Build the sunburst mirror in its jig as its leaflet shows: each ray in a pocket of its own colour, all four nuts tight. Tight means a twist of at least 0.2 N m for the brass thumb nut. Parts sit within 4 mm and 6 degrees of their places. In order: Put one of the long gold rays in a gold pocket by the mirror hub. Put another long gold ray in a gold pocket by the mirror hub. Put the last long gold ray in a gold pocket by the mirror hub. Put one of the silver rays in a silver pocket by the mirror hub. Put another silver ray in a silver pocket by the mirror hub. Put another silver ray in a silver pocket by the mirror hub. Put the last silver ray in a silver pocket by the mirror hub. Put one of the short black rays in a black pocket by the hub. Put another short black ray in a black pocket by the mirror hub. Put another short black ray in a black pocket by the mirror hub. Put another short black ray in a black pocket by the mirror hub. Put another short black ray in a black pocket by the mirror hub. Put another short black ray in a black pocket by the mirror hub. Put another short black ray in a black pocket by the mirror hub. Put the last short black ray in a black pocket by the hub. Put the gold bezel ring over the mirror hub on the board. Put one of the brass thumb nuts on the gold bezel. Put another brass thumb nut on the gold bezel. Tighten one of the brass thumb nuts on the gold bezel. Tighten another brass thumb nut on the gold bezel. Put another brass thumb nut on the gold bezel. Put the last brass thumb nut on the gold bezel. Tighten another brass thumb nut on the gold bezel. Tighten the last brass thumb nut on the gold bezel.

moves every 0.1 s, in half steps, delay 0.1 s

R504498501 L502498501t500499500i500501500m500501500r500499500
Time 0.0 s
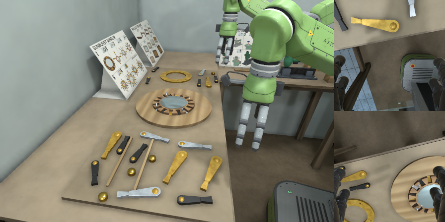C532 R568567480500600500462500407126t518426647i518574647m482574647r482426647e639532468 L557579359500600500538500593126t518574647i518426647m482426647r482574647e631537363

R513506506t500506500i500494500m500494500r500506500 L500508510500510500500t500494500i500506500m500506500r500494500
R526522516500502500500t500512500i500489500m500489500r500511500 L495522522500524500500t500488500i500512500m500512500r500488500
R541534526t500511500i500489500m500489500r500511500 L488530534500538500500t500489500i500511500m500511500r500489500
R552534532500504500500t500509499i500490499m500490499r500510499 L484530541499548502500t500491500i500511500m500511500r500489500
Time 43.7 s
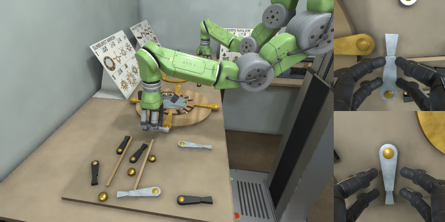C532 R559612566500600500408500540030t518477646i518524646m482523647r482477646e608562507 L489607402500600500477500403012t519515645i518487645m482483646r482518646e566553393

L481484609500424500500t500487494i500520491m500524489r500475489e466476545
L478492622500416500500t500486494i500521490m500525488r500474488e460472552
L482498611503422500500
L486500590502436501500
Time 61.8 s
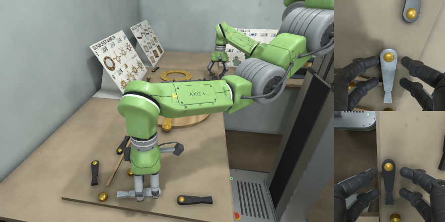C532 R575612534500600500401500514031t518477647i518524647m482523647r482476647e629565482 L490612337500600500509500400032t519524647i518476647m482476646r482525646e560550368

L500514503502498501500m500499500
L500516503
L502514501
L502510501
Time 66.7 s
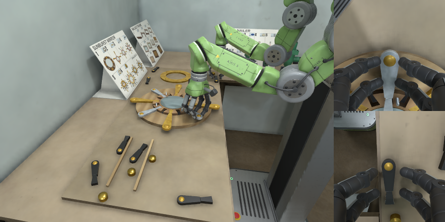C532 R575612534500600500401500514031t518477647i518524647m482523647r482476647e629565482 L531609426500600500418500442024t518520646i518480646m482483645r482517645e599562393

R504518498 L503506497
R504518498502500501500 L501508498
R501514498 L501510498
R501508498 L503510500
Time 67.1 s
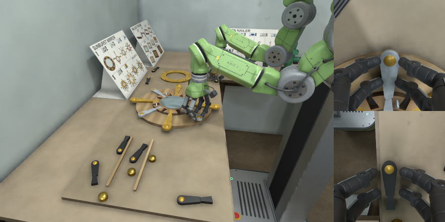C532 R576615534500600500401500514030t518477647i518523647m482522647r482477646e630566481 L531611425500600500418500442024t518520646i518480646m482483645r482517645e600563393

L503510500
L501508498
L501504498
hold
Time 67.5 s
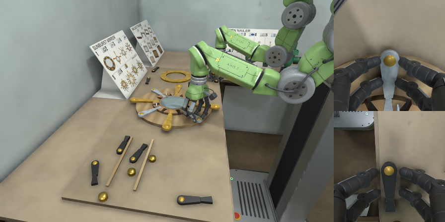C532 R576616534500600500401500514030t518477647i518523647m482522647r482477646e630566481 L531613425500600500418500442024t518520646i518480646m482483645r482517645e600563393

Lt500487495i500519493m500512496r500487495
hold
Rt500503500i500497500m500497500r500502500 Lt500490496i500515495m500509497r500490496
Rt500506500i500495500m500495500r500505500 Lt500497499i500505499m500503499r500497499
Ri500495500m500495500 Lt500501500i500499500m500499500r500501500
R502500501501498498500t500505500i500495500m500495500r500505500 L503500500500498500500t500501500m500499500r500501500
Rt500503499i500496499m500496499r500503499 Lt500501500i500498500m500498500r500501500
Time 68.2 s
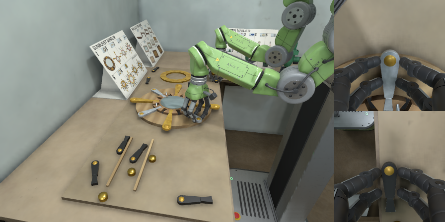C532 R576616534500600500401500514022t518481647i518519647m482519647r482481646e630566481 L531613425500600500418500442026t518522646i518479646m482483645r482518645e600563393

R501500498500500500500t500510496i500486495m500487495r500512495 Lt500502500i500498500m500498500r500502500
Rt500516493i500477490m500479490r500520491 Lt500504500i500496500m500496500r500504500
Rt500518492i500474488m500478489r500521490 Lt500504500i500495500r500503500
R503496500 L501498498t500504500i500495500
